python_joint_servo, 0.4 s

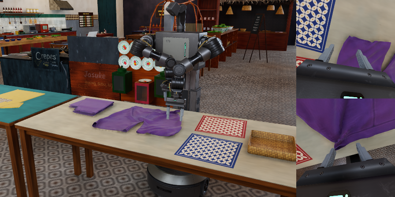R joints 90 -15 -113 110 -66 -3 32, 298 49 106, -8 -2 -100, 3 -100 1, 65. L joints 96 23 -126 86 -53 -5 -16, 618 239 110, 23 4 -97, 17 -99 0, 70. Torso joints 804. Base. Camera 1982 888 689, -82 -50 -29, -52 85 0
right.servo_j([1.579, -0.261, -1.970, 1.926, -1.157, -0.052, 0.555])
right.gripper.move(0.065)
left.servo_j([1.679, 0.396, -2.198, 1.501, -0.927, -0.092, -0.283])
left.gripper.move(0.070)
torso.move(0.804)
base.move(0.000, 0.000, 0.000)

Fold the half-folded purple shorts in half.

right.servo_j([1.566, -0.313, -1.975, 1.860, -1.146, -0.037, 0.469])
left.servo_j([1.621, 0.396, -2.130, 1.393, -0.937, -0.099, -0.429])
